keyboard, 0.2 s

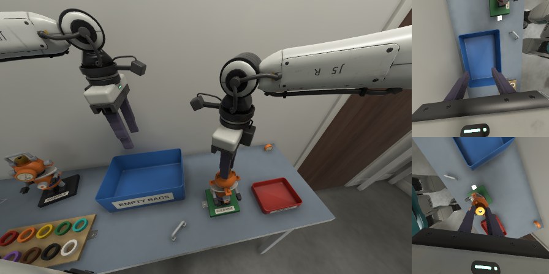R 61 328 245, 0 100 0, 47 0 88, 31. L -232 272 327, 0 100 0, 19 0 -98, 67. Base. Head 13 40. Camera 530, 0 64 77, 100 0 0

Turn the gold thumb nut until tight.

R> q23
